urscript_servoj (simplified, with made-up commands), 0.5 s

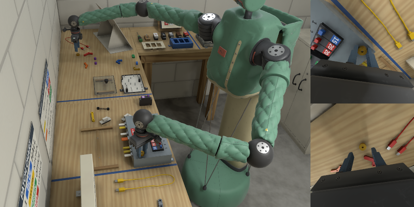R joints 74 80 -88 53 -84 77 8, 623 -1030 65, 0 0 -100, -58 -81 0, 53. L joints 67 36 -71 96 -109 96 153, 811 136 77, 0 0 -100, 99 13 0, 25. Torso joints 729. Base. Camera 1388 973 1137, -49 -63 -60, -82 58 5
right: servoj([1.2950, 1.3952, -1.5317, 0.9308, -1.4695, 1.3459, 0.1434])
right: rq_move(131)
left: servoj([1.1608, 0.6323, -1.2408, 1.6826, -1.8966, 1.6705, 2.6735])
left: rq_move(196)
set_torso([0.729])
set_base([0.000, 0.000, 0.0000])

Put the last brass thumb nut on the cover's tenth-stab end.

right: servoj([1.2317, 1.3622, -1.5379, 0.8796, -1.4293, 1.2907, 0.1725])
right: rq_move(147)
left: servoj([1.1601, 0.6316, -1.2417, 1.6822, -1.8983, 1.6690, 2.6735])
left: rq_move(219)
set_base([0.000, 0.000, -0.0004])
